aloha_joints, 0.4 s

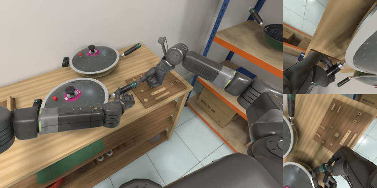R joints 47 53 -48 96 78 -69 118, 511 -209 153, 15 88 -45, 27 -48 -84, 0, tips 15 40 125, 17 49 125, 7 44 68, -10 41 60, -22 40 55. L joints 75 8 -112 92 8 -50 -53, 520 -111 107, 97 -25 -2, 13 44 89, 24, tips 15 -27 124, 24 -66 126, 7 -66 125, -10 -43 55, -22 -42 51. Torso joints 385. Base. Head -22 50. Camera 64 -32 633, 59 -24 -77, -38 -93 0
[1.313, 0.136, -1.960, 1.605, 0.145, -0.881, -0.921, 0.25, 0.015, -0.027, 0.124, 0.024, -0.066, 0.126, 0.007, -0.066, 0.125, -0.010, -0.043, 0.055, -0.022, -0.042, 0.051, 0.824, 0.923, -0.841, 1.682, 1.366, -1.213, 2.051, 0.00, 0.015, 0.040, 0.125, 0.017, 0.049, 0.125, 0.007, 0.044, 0.068, -0.010, 0.041, 0.060, -0.022, 0.040, 0.055, 0.385, 0.000, 0.000, 0.000, -0.385, 0.871]

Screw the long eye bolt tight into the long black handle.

[1.313, 0.137, -1.960, 1.609, 0.143, -0.884, -0.920, 0.10, 0.017, -0.042, 0.120, 0.023, -0.060, 0.124, 0.006, -0.054, 0.120, -0.010, -0.043, 0.056, -0.021, -0.042, 0.051, 0.982, 0.750, -0.859, 1.336, 1.622, -1.638, 2.440, 0.00, 0.017, 0.050, 0.121, 0.018, 0.042, 0.123, 0.007, 0.044, 0.064, -0.010, 0.043, 0.057, -0.022, 0.041, 0.052, 0.385, 0.000, 0.000, 0.000, -0.385, 0.871]
